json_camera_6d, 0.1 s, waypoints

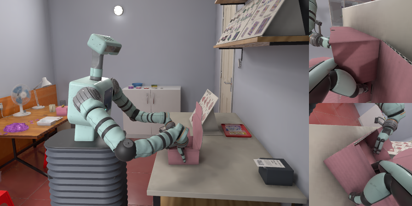R 153 290 1273, 26 95 18, 3 -20 98, 34, tips 13 23 105, 18 71 105, 3 69 105. L 170 248 1494, 69 71 11, 4 -20 98, 0, tips 11 -34 104, 17 -44 105, 2 -44 105. Base. Camera 573, -2 -98 -20
{"right": {"position": [0.153, 0.290, 1.273], "rotation": [-0.966, 0.247, 0.076, 0.027, -0.197, 0.980], "gripper": 0.034, "thumb": [0.013, 0.023, 0.105], "index": [0.018, 0.071, 0.105], "middle": [0.003, 0.069, 0.105]}, "left": {"position": [0.170, 0.248, 1.494], "rotation": [-0.719, 0.673, 0.171, 0.045, -0.201, 0.979], "gripper": 0.000, "thumb": [0.011, -0.034, 0.104], "index": [0.017, -0.044, 0.105], "middle": [0.002, -0.044, 0.105]}, "base": [0.000, 0.000, 0.000]}

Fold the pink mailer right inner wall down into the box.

{"right": {"position": [0.154, 0.291, 1.272], "rotation": [-0.967, 0.240, 0.087, 0.026, -0.246, 0.969], "gripper": 0.028, "thumb": [0.013, 0.029, 0.105], "index": [0.018, 0.070, 0.105], "middle": [0.003, 0.068, 0.105]}, "left": {"position": [0.170, 0.254, 1.497], "rotation": [-0.713, 0.679, 0.175, 0.049, -0.201, 0.978], "gripper": 0.000, "thumb": [0.018, -0.063, 0.088], "index": [0.017, -0.026, 0.095], "middle": [0.004, -0.034, 0.100]}, "base": [0.000, 0.001, 0.000]}
